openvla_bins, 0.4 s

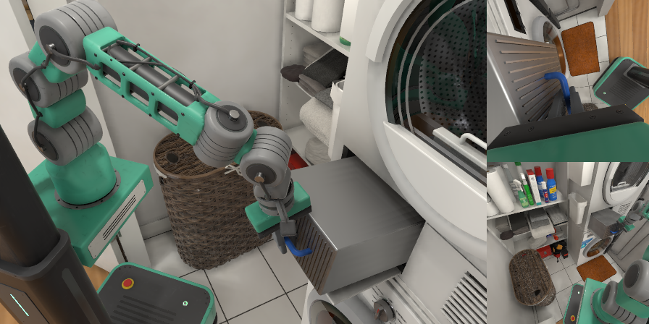R 89 169 775, 20 68 71, -88 44 -17, 12. Camera 1618, -2 -75 -66

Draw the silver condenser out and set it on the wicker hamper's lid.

78 132 101 127 126 130 0
